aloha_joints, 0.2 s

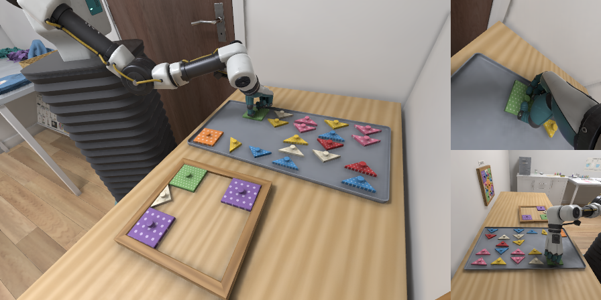R joints 36 2 68 31 -79 -54, 591 -159 10, 0 0 -100, 60 80 0, 10, tips 18 29 106, 18 65 107, 6 43 74, -10 40 66, -21 39 59. Torso joints 335. Base. Camera 527 -853 440, -8 76 -65, 99 1 -11
[0.635, 0.029, 1.180, 0.538, -1.382, -0.940, 0.10, 0.018, 0.029, 0.106, 0.018, 0.065, 0.107, 0.006, 0.043, 0.074, -0.010, 0.040, 0.066, -0.021, 0.039, 0.059, 0.335, 0.000, 0.000, 0.000]

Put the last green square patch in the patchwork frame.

[0.634, 0.029, 1.181, 0.538, -1.382, -0.940, 0.05, 0.018, 0.034, 0.106, 0.019, 0.061, 0.107, 0.006, 0.044, 0.074, -0.010, 0.040, 0.065, -0.021, 0.039, 0.059, 0.335, 0.000, 0.000, 0.000]
